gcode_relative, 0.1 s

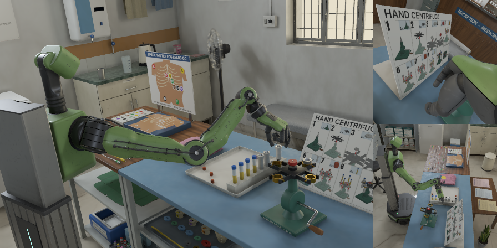R 540 -626 201, 12 -1 -99, 9 -100 2, 23, tips 15 21 124, 15 73 125, 6 44 74, -10 40 66. Base. Camera -719 -1171 791, 74 58 -33, 58 -81 -10

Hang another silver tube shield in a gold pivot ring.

G91 G1 X12.2 Y20.1 Z-9.6 A0.1 B1.7 C4.5 S23.3
